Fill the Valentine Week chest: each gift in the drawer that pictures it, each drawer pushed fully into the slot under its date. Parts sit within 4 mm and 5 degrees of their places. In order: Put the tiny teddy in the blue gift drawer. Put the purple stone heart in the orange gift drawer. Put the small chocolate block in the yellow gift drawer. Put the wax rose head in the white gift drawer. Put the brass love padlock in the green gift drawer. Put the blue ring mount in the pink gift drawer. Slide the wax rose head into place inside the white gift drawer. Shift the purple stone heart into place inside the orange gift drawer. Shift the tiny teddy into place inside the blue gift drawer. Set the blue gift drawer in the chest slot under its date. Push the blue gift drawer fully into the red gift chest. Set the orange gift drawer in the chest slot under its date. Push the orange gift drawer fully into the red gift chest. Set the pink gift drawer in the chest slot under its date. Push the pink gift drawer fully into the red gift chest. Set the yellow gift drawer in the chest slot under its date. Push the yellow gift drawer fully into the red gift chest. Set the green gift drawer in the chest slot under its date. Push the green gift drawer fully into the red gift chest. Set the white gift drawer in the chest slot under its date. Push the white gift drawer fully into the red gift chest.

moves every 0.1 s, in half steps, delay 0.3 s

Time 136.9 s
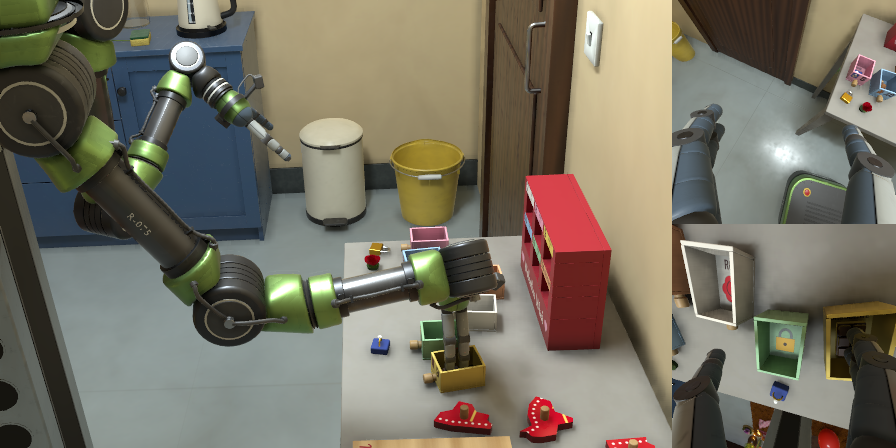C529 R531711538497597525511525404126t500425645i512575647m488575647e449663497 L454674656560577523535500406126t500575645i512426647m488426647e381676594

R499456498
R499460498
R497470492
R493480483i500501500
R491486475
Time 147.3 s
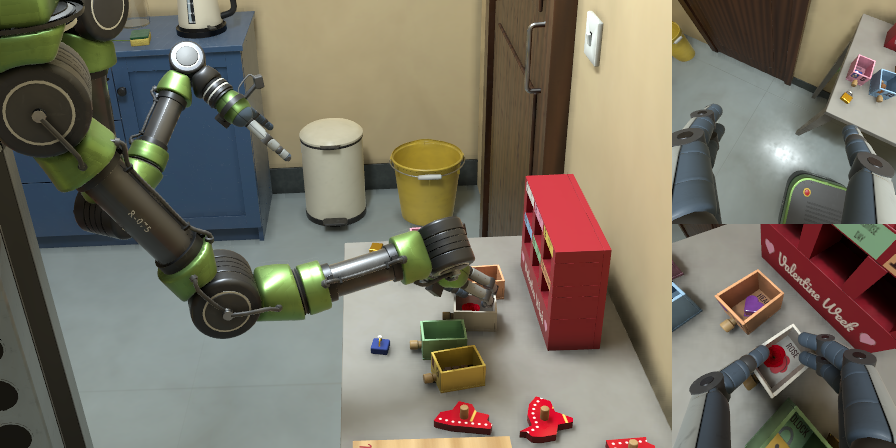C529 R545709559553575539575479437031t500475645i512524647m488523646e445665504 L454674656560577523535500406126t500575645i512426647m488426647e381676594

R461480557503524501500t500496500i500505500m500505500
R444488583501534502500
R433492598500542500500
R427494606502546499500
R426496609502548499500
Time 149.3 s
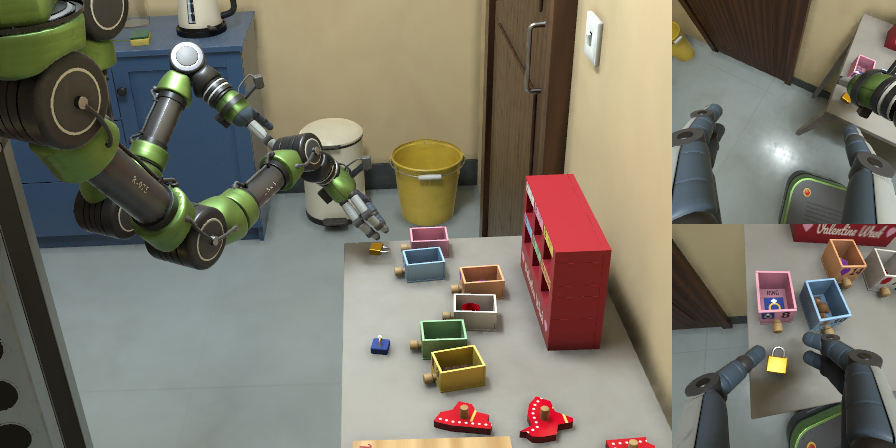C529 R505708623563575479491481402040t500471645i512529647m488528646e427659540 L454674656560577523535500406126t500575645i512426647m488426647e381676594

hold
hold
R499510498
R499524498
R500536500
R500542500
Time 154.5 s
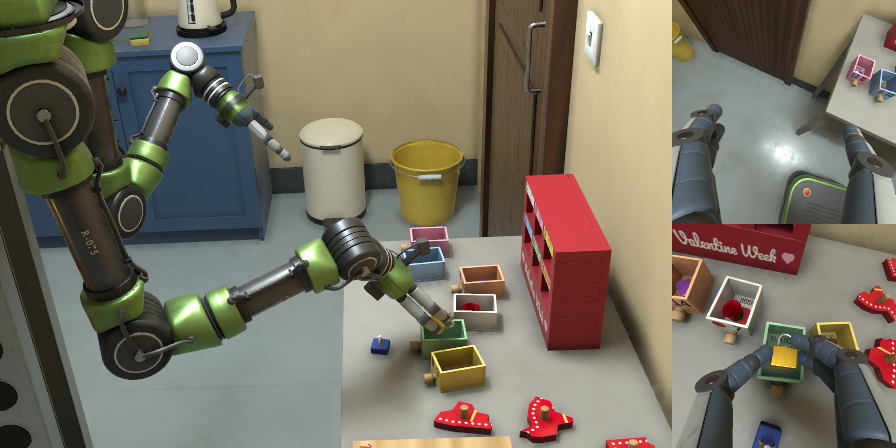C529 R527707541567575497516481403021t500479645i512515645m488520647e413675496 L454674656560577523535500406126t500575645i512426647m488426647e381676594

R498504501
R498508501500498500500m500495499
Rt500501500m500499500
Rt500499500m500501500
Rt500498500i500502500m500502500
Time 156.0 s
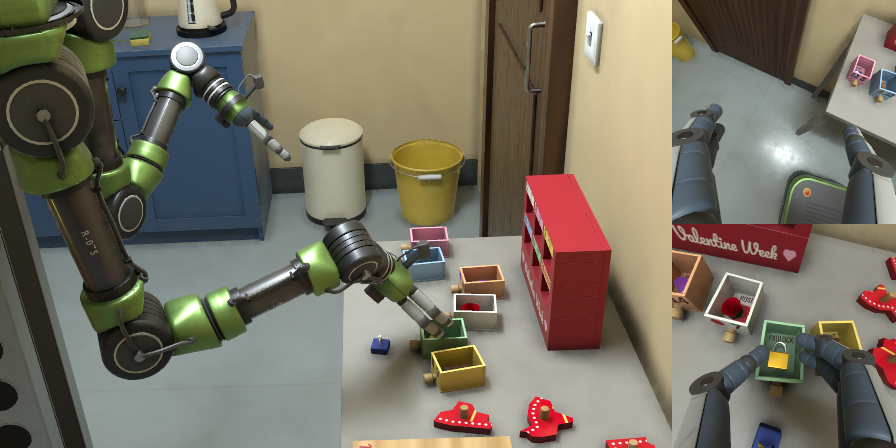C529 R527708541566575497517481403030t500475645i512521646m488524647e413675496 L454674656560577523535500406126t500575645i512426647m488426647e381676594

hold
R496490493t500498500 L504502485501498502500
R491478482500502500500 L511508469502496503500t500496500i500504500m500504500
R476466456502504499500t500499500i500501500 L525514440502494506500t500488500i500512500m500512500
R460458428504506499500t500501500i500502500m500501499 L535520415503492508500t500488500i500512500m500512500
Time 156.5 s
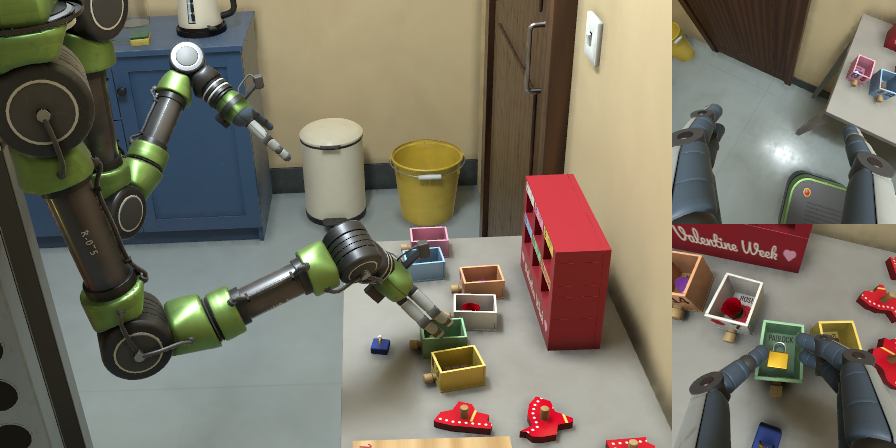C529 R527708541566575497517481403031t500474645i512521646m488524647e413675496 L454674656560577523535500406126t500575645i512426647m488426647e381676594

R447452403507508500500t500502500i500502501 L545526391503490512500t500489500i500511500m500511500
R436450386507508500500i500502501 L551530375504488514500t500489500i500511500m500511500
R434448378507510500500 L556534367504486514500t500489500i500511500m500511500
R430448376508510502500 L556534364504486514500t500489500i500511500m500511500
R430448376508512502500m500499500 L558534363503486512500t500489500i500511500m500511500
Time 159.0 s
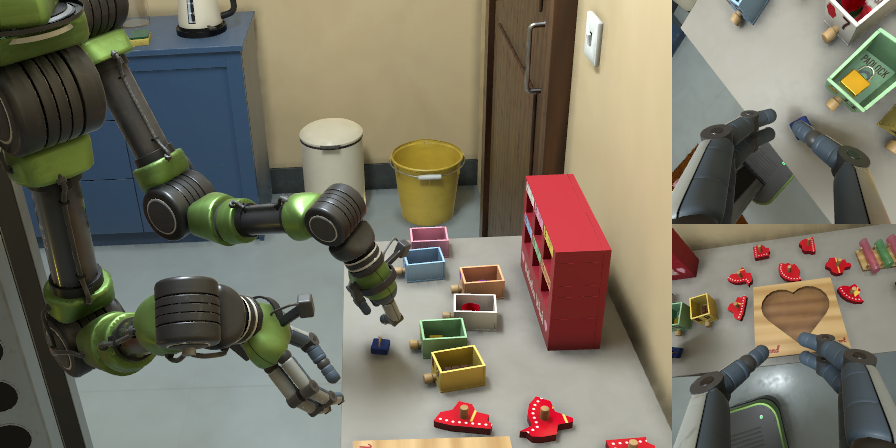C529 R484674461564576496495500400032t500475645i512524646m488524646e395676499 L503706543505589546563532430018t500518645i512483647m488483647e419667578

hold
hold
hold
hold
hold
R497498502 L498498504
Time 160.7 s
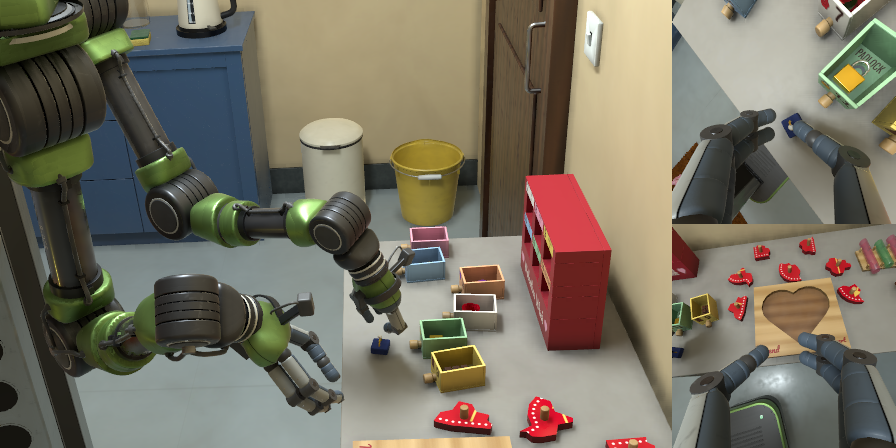C529 R484674462565576496495500400032t500475645i512524646m488524646e395676499 L503708542505589546564532430019t500519645i512483647m488483647e419666577

L498538501
L498530501
hold
L498508501
hold
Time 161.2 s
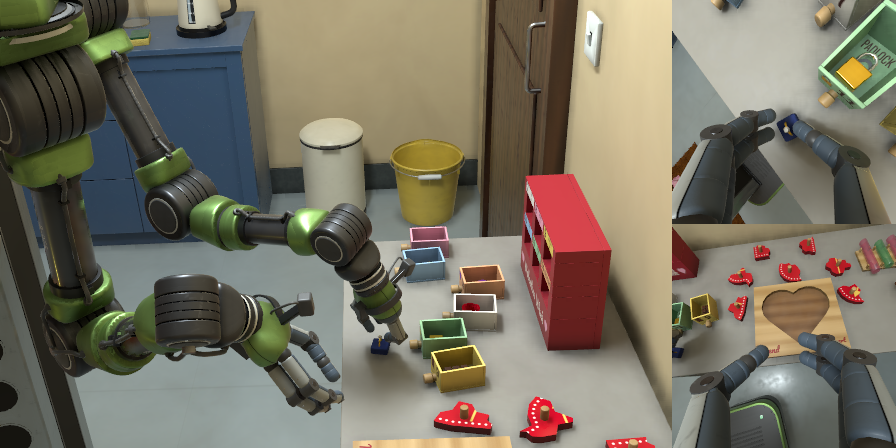C529 R484674462565576496495500400032t500475645i512524646m488524646e395676499 L504714542505589546564532430019t500519645i512483647m488483647e419667578

Lt500498501i500504500m500504500
Lt500497501i500505500m500505500
Lt500497501i500505500m500505500
L495504503t500497501i500506500m500506500
R497498502 Lt500496501i500505500m500501500
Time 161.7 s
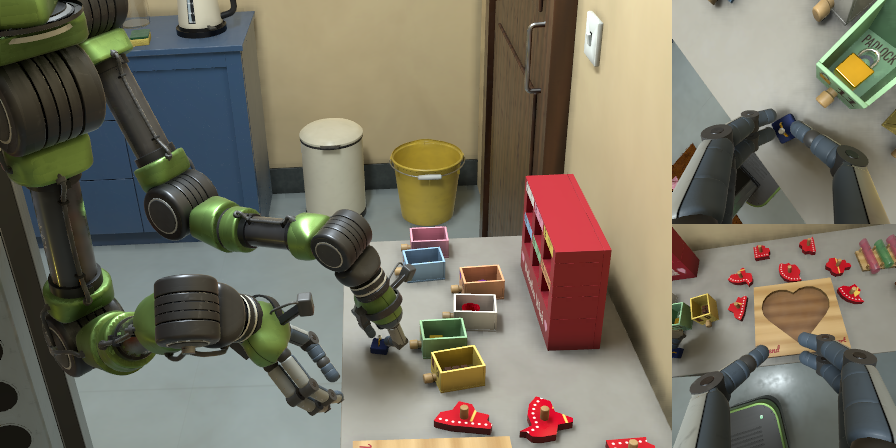C529 R484674462565576496495500400032t500475645i512524646m488524646e395676499 L504715542506589545564532430012t500514645i512485647m488485647e419667578

Lt500496501i500506500
Lt500496500i500506499
Lt500499499i500502499m500504499
Lt500498498i500502498m500507498
L498500501t500495497i500503498m500509497
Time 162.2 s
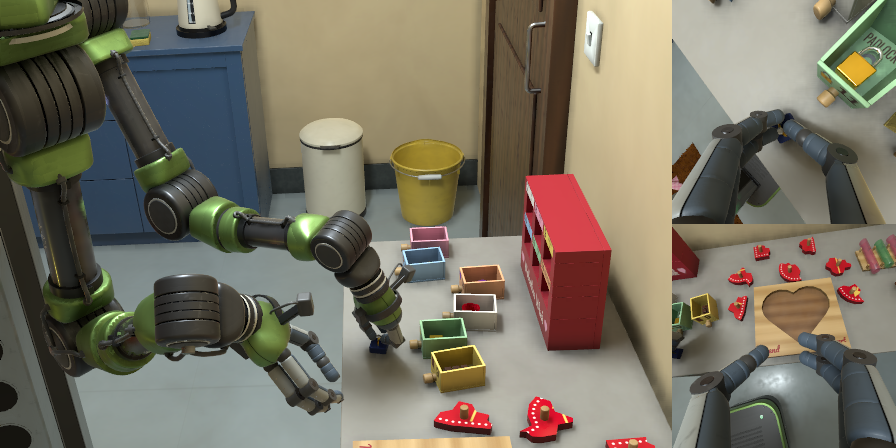C529 R484674462565576496495500400032t500475645i512524646m488524646e395676499 L504716542506589545564532430000t500507645i512493647m488487647e418667578

Lt500497498i500502499m500505498
Lt500499500i500500501m500503499
hold
hold
hold
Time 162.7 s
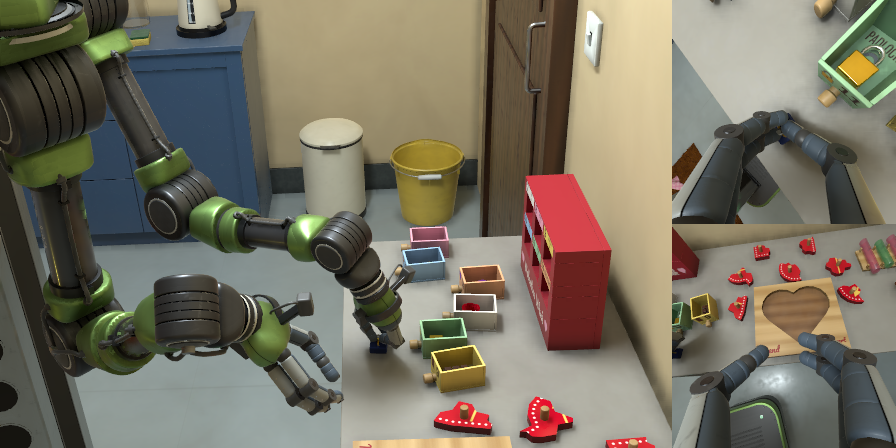C529 R484674462565576496495500400032t500475645i512524646m488524646e395676499 L503716542505589546564532430000t500506644i512495645m488490647e418667578

L498486501
L499468503
L501440509
L506418523500498500500
L517424558500492500500
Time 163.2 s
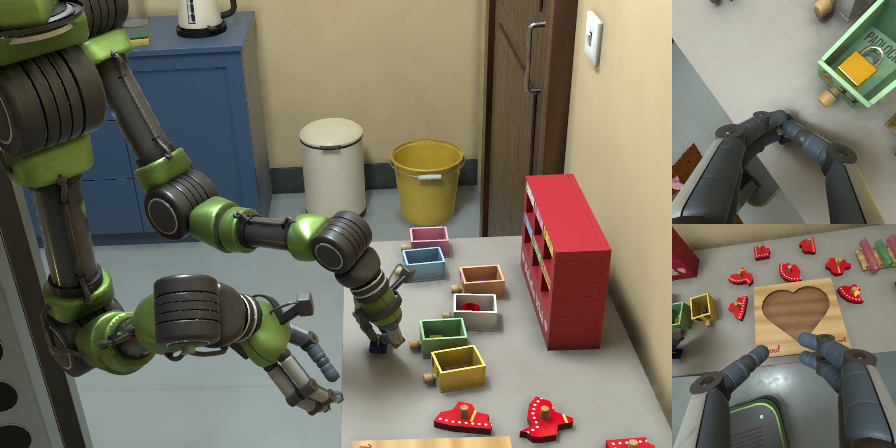C529 R484674462564576496495500400032t500475645i512524646m488524646e395676499 L503715542505589546563532430000t500507645i512495646m488490647e418667578

L533444596500488500500
L543470625500486500500
L548486641500484500500
L550494644500484500500
L550496647500484500500
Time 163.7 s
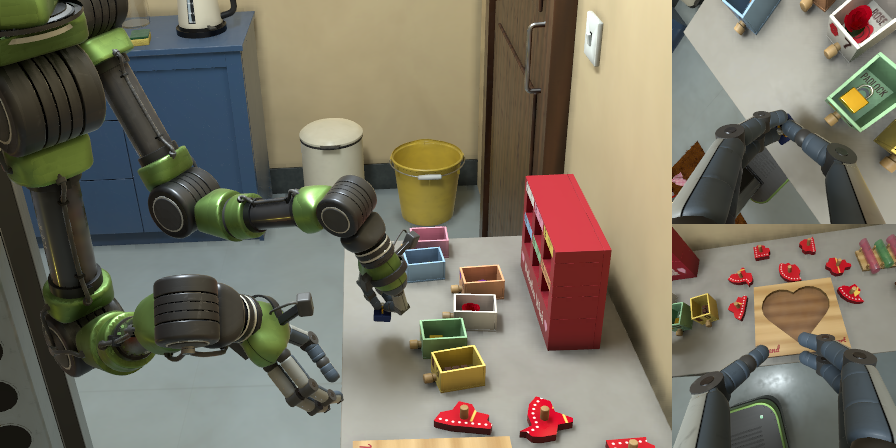C529 R484674462565576496495500400032t500475645i512524646m488524646e395676499 L508703553503589545567532433000t500507645i512495646m488490647e421667581

L551498646500484500500
L550498647500482500500
L551498646502482499500
L551498646502482499500
L550498647502484499500
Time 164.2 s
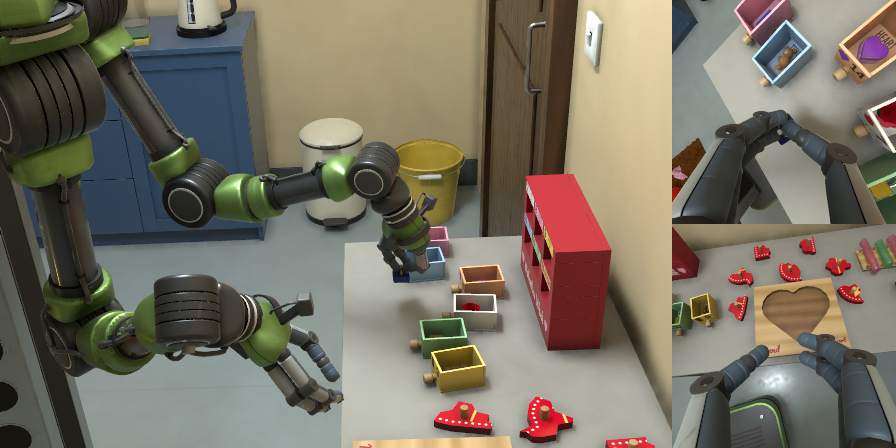C529 R484674462565576496495500400032t500475645i512524646m488524646e395676499 L518702581498589545574532440000t500507645i512495646m488490647e425666590

L550498647500484500500
L546500638500486500500
L541502624500486500500
L530508593t500497499i500501499m500504499
L520512559
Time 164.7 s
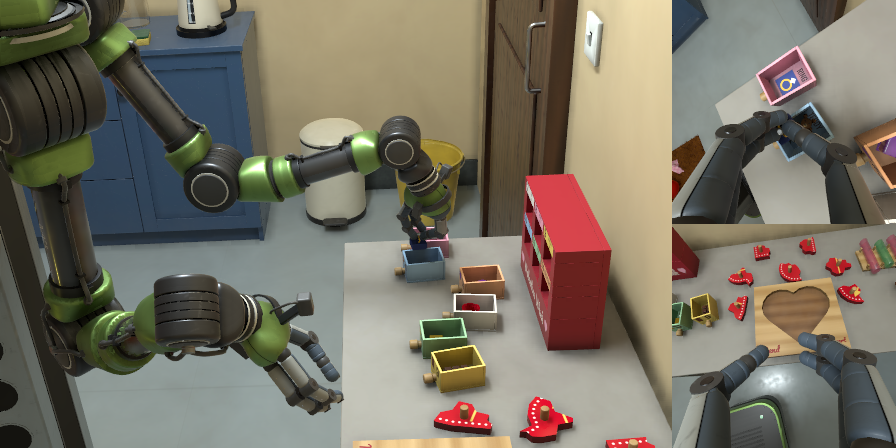C529 R484674462565576496495500400032t500475645i512524646m488524646e395676499 L528702608493589545580532449000t500507645i512495646m488490647e433663598

L508512531
L503506512501498497500
hold
hold
hold
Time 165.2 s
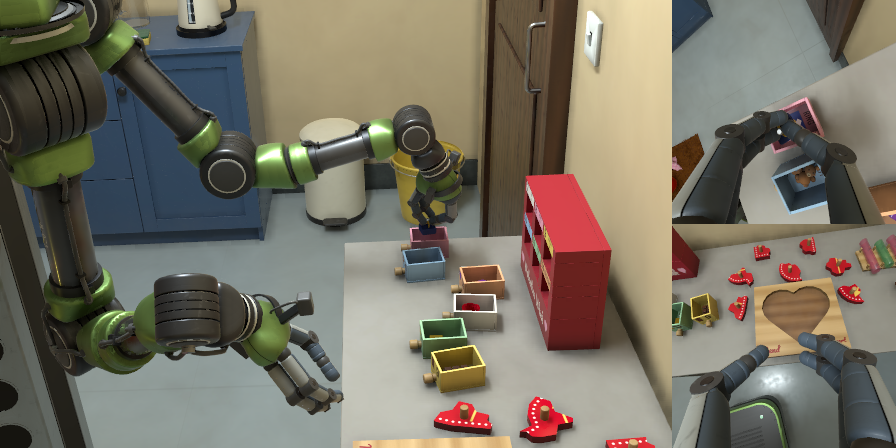C529 R484674462565576496495500400032t500475645i512524646m488524646e395676499 L532704621491589544582532453000t500506644i512495646m488490647e437660602

L498504501
L497512499
L497526499
L497534499
L500534500
L500528500t500498499
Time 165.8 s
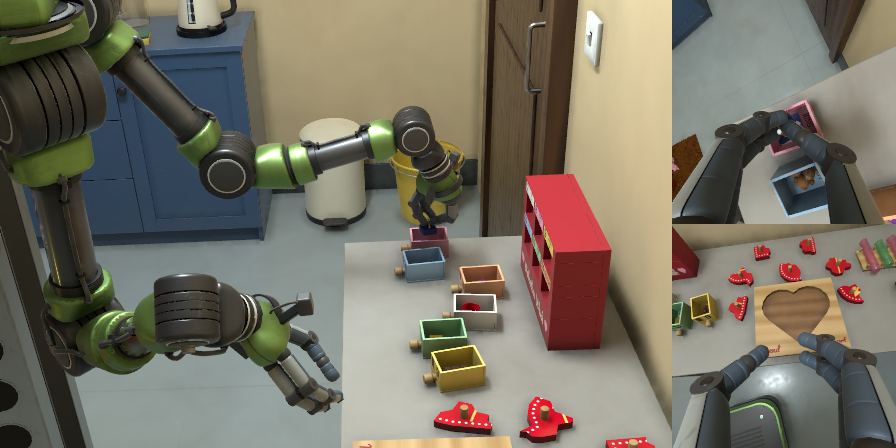C529 R484674462565576496495500400032t500475645i512524646m488524646e395676499 L532706621491589545582532453000t500506644i512495646m488490647e437660602

Lt500501500i500498500m500502499
Lt500505501i500494501m500499500
Lt500508501i500491501m500496500
Lt500507501
hold
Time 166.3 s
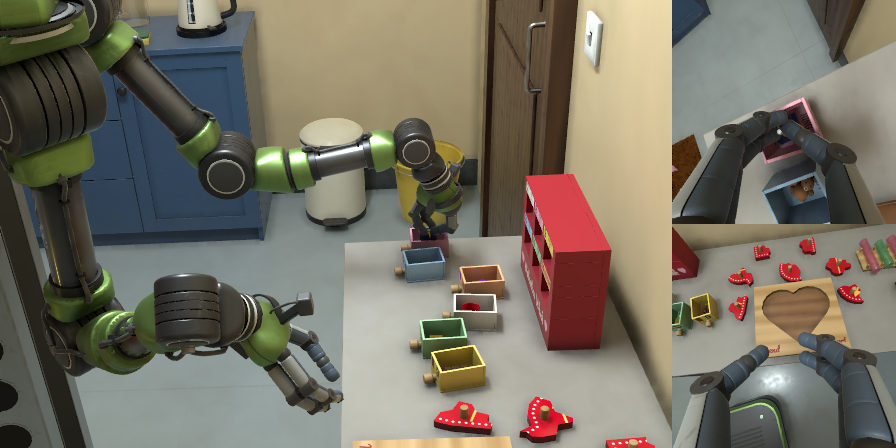C529 R484674462565576496495500400032t500475645i512524646m488524646e395676499 L533711621491589545582532453000t500507645i512494646m488490647e437660602

Lt500502500
hold
hold
hold
L497484499
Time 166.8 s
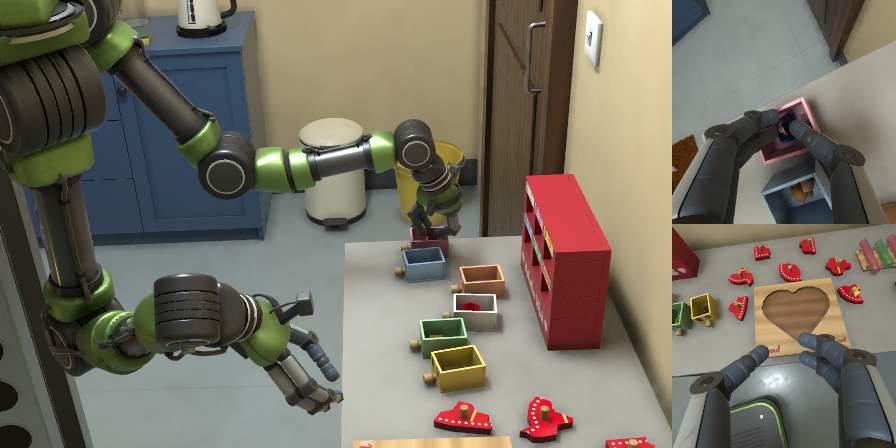C529 R484674462565576496495500400032t500475645i512524646m488524646e395676499 L533711621491589545582532453012t500515646i512486647m488486647e437661602

L497468499500502500500
L495460496494512499500
L494462492488522496500t500504500i500496500m500496500
L493472486481532493500t500512500i500488500m500488500
L491482482476538492500t500520500i500480500m500480500
L492488481473542492500t500524500i500475500m500475500
L492490481471544493500t500526500i500473500m500473500
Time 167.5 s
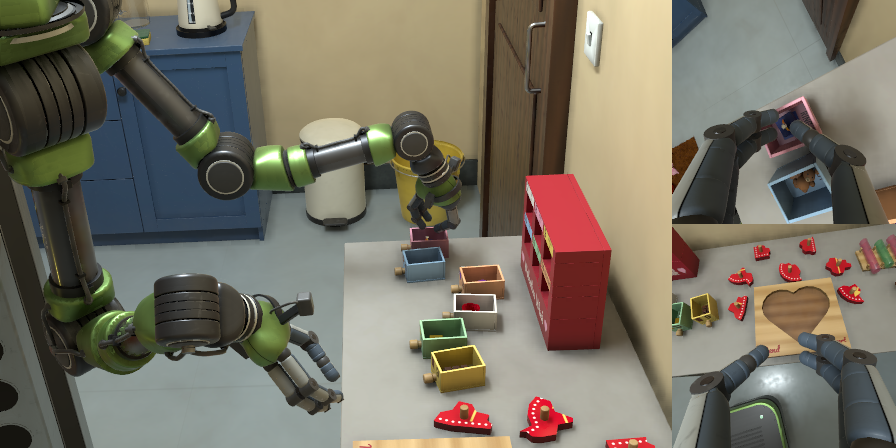C529 R484674462565576496495500400032t500475645i512524646m488524646e395676499 L532706620495591542579529447017t500517646i512484647m488484647e435662603

L492492481471546493500t500527499i500472499m500472499
L492492481471546496500t500527499i500475500m500472499
L492492481470546498500t500522500i500477500m500477499
L492492481470544498500i500485499m500484499
L494492480469544501500t500508499i500492499
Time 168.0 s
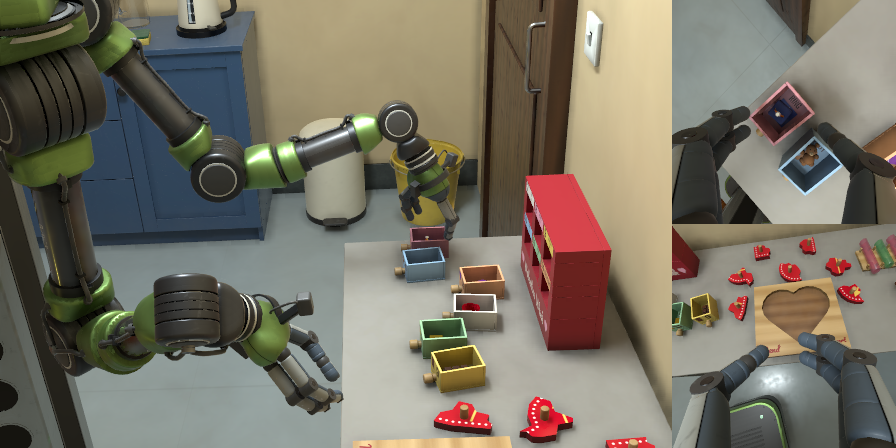C529 R484674462565576496495500400032t500475645i512524646m488524646e395676499 L532704616509596525562514423092t500555646i512446647m488446647e431664607

L494492480471544503500t500503500m500498500
L496492479470544506500t500502500i500498500
L495492482470544506500
L497490481471546507500
L495492482472544509500
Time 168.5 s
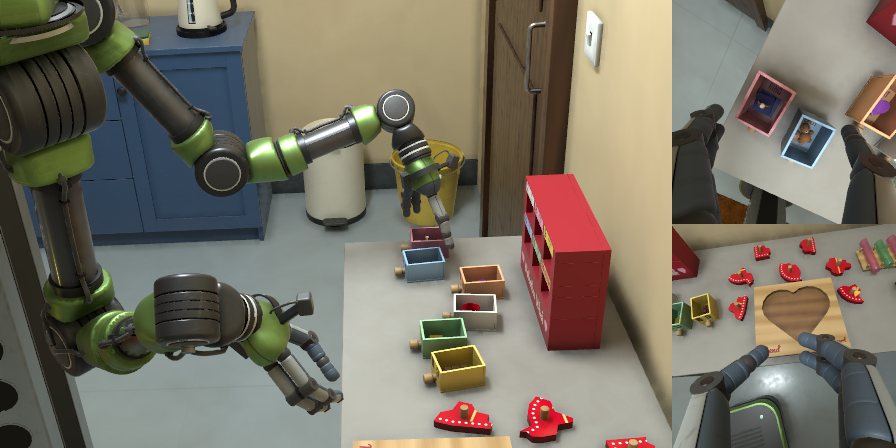C529 R484674462565576496495500400032t500475645i512524646m488524646e395676499 L531703611513599502536497407126t500575645i512427646m488426646e434662611

L495492482475542509500
L496494483477538508500
L496498486481530508500
L496502491486520504500
hold
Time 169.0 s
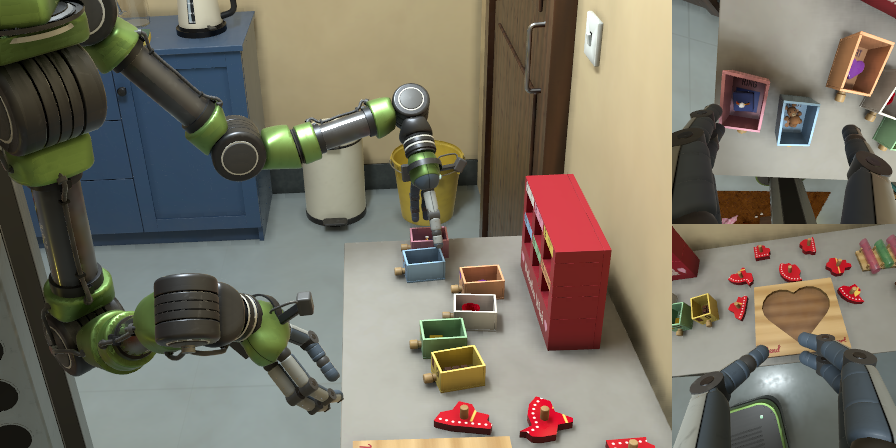C529 R484674462565576496495500400032t500475645i512524646m488524646e395676499 L530702607505598481509481402126t500575646i512426646m488426647e443655615

hold
L497500499
hold
hold
hold
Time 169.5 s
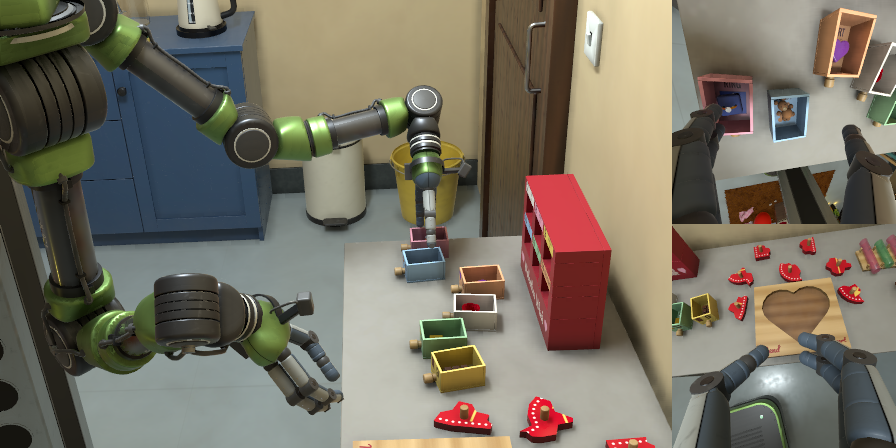C529 R484674462565576496495500400032t500475645i512524646m488524646e395676499 L530702605500597474498474403126t500575646i512426646m488426647e446652616

hold
hold
L499500498
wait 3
L499500496500496500500
L504500492500490500500
L509502484500484500500
L514504481500480500500
L512504482500480500500
L510504486500484500500
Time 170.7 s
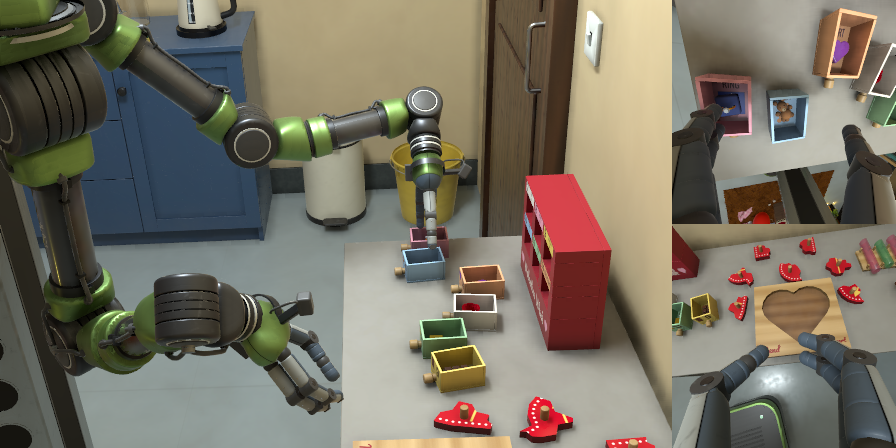C529 R484674462565576496495500400032t500475645i512524646m488524646e395676499 L530703605500597474500474403126t500575646i512426646m488426647e446652616

L506516491500488500500
L502528496
L499538498
L497538499
L497530499
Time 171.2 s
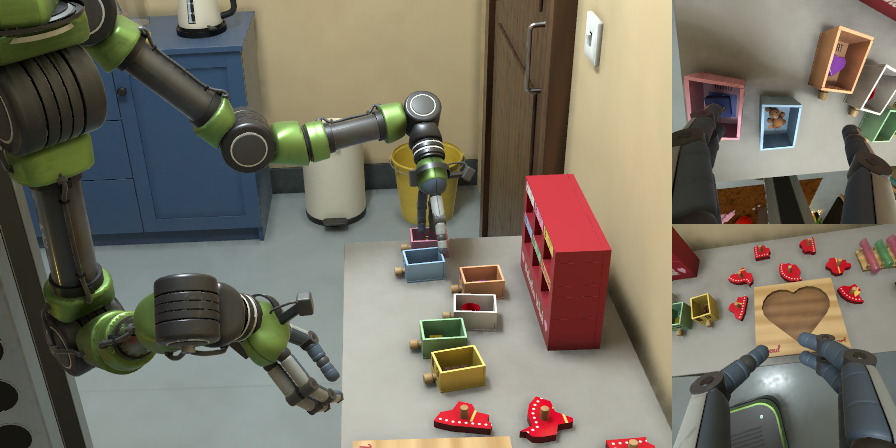C529 R484674462565576496495500400032t500475645i512524646m488524646e395676499 L533705602503597474512474404126t500575646i512426646m488426647e444654614

L497522499502502499500
L493514500502508499500
L488506496500514500500
L483502497500518500500
L481502496498520501500
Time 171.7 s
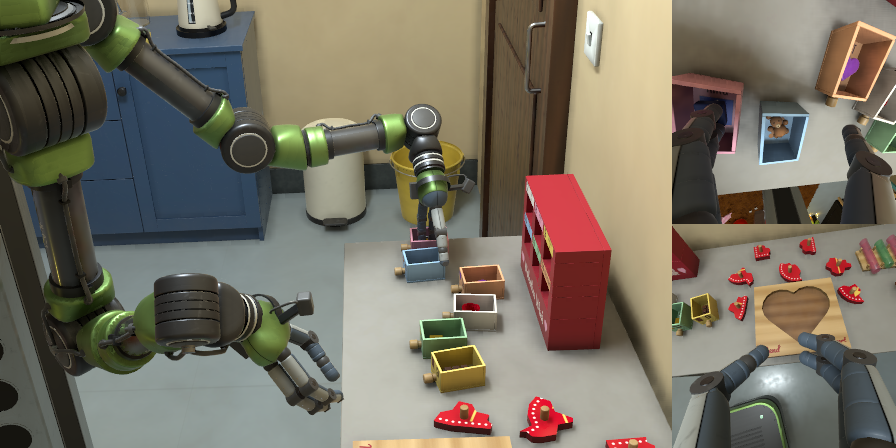C529 R484674462565576496495500400032t500475645i512524646m488524646e395676499 L532711602503597474512474404126t500575646i512426646m488426647e445654614

hold
L489502498497510499500
L493502497497510499500
L492502496497514499500i500502501
L492500496498520501500
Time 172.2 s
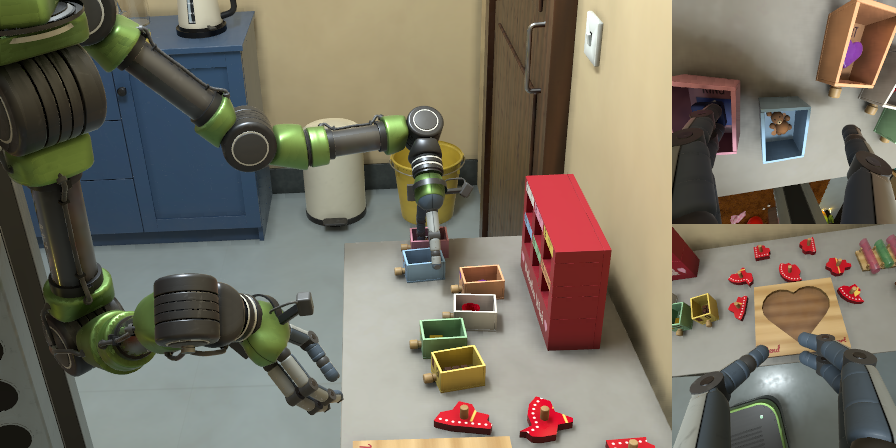C529 R484674462565576496495500400032t500475645i512524646m488524646e395676499 L530711601500597475502475403126t500575646i512425646m488426646e446653614

L495500496498520501500
L496496498498516501500
L496488498
L497474499i500502501
L497460499i500501500
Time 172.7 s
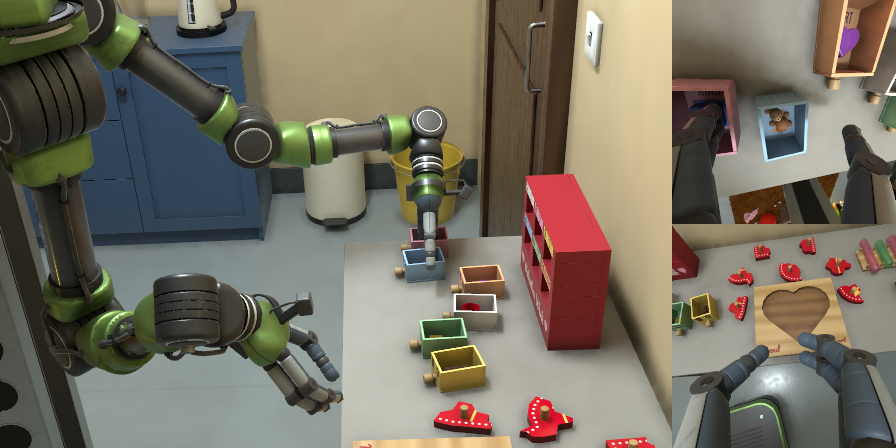C529 R484674462565576496495500400032t500475645i512524646m488524646e395676499 L529711601498597475492475403126t500575646i512425646m488426646e448650614

L497456499
L496458501i500499499
L494470509
L492480517i500499500
L491488526
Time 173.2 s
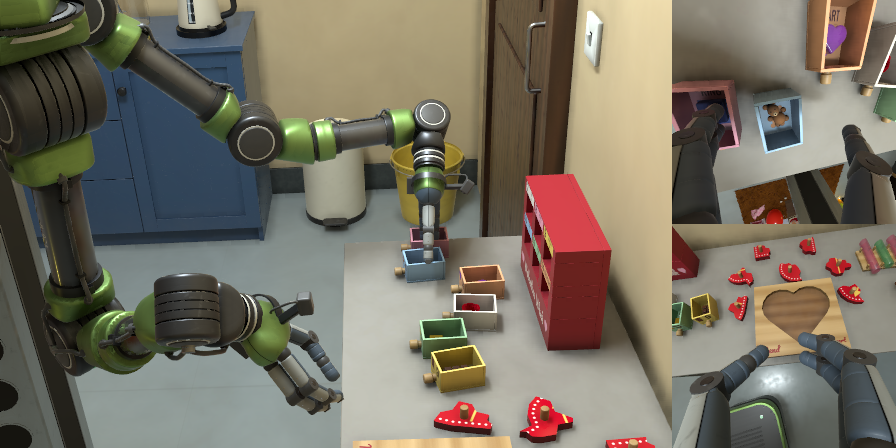C529 R484674462565576496495500400032t500475645i512524646m488524646e395676499 L529707600497597475489474404126t500575646i512427647m488426646e448650614

L490490528
L491492523
hold
hold
hold
